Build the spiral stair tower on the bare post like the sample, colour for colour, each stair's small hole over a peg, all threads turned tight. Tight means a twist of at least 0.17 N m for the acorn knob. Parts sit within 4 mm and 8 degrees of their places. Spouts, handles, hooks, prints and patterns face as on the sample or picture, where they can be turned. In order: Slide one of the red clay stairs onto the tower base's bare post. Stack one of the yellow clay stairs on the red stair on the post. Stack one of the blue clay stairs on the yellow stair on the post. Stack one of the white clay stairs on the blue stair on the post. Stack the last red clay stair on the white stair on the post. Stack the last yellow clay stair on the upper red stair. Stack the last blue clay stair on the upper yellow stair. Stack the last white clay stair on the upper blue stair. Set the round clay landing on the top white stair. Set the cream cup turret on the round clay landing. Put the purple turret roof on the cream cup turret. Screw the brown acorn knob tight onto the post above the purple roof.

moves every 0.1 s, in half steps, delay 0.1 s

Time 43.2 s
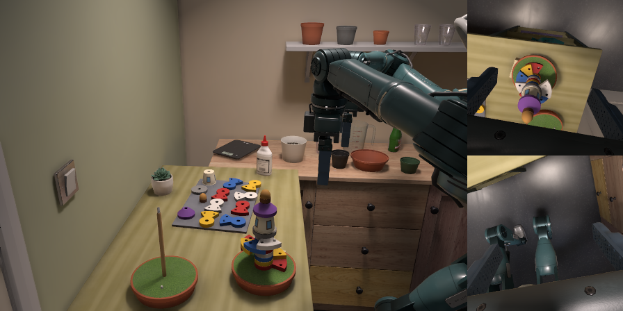C522 R579597522501600500523500597110e629553578 L545584439500600500478500402110e569541370

hold
R500494500 L500494500
R500480500e500482500 L500480500e500482500
R500464500e500464500 L500464500e500464500
R500458500e500456500 L500458500e500456500
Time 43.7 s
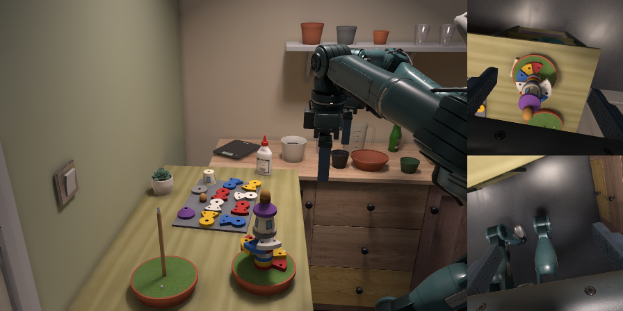C522 R579594522501600500523500597110e629552578 L544581439500600500478500402110e570539370

R500464500e500460500 L500464500e500460500
R500476500e500472500 L500474500e499470498
R500490500
hold
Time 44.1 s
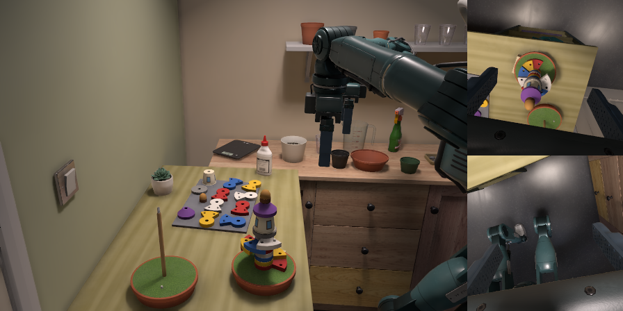C522 R579587522501600500523500597110e629544578 L545574439500600500478500402110e570531370

hold
R500498500
hold
B502499498
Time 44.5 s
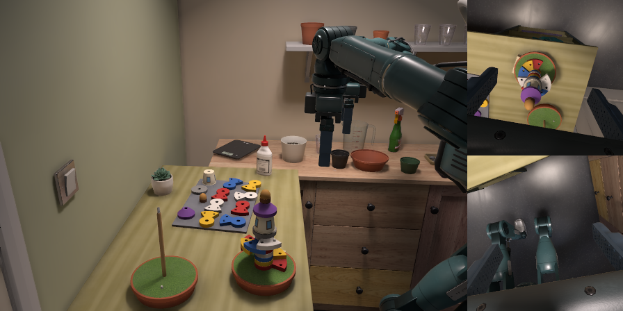C522 R579587522501600500523500597110e629543578 L544574439500600500478500402110e569531370

B509495489
B520488474
B532480459
B542473448
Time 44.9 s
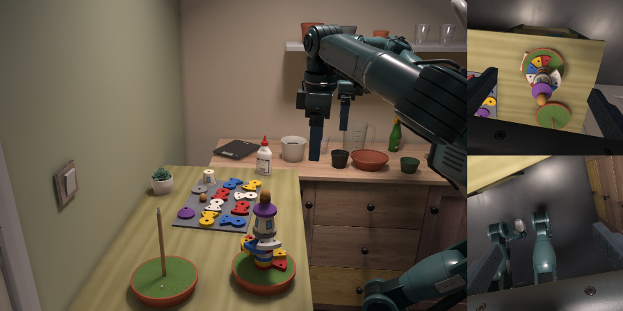C522 R578587530500600501527499596110e630543582 L540574449500600501473501404110e564531376

B548468439
B552466433
B552465432
B550467436
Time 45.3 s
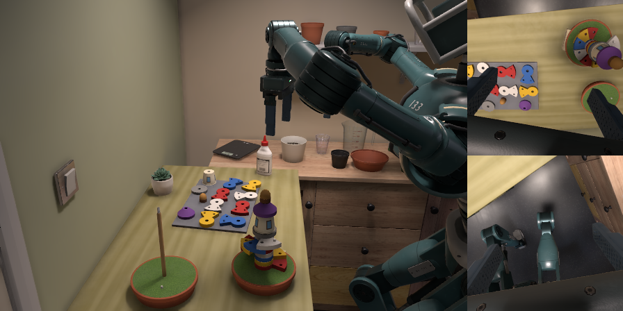C522 R577587562501600500545500589110e637543602 L524574489500600500456500410110e536531410

B545470442
B537476452
B528482464
B516490479
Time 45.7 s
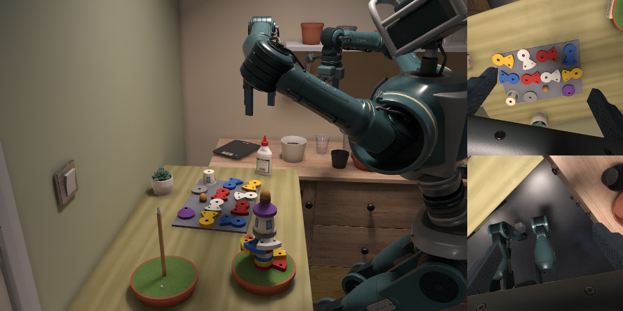C522 R582588590501600500558500581110e648543620 L518574527500600500442500419110e515531449

hold
hold
hold
hold
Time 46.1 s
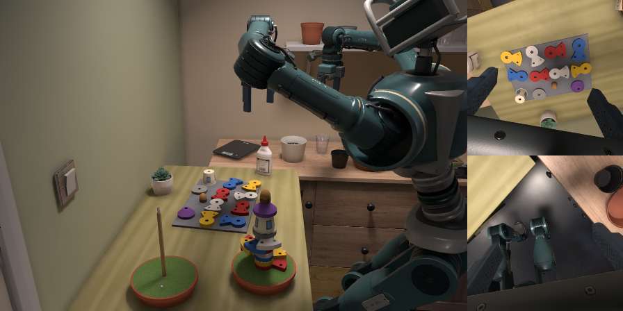C522 R583587593501600500560500580110e651543624 L518574531500600500440500420110e512531458

hold
hold
hold
L498502501499496498500
L498504501497492497500
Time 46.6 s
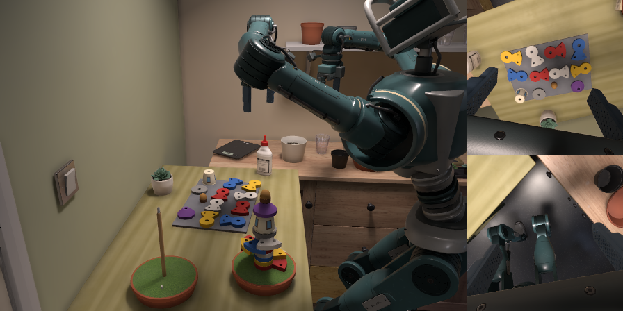C522 R583587593501600500560500580110e651543623 L517574531500600500440500420110e512531458

L498508501494484492500
L497512500493476488500
L494516500493470485500
L494518500493468485500
